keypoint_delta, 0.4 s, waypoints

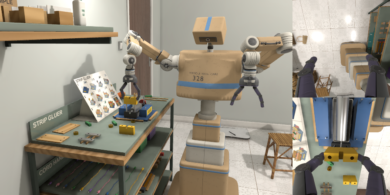R -102 391 1575, 0 100 0, 96 0 -30, 77, tips 0 -48 146, 0 46 147. L 520 360 1293, 0 100 0, -96 0 29, 126, tips 0 75 146, 0 -74 147. Base. Camera 1354, 0 24 97, 100 1 0

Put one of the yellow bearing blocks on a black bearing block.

R500504500513500495485500504t500526496i500465493 L500500500
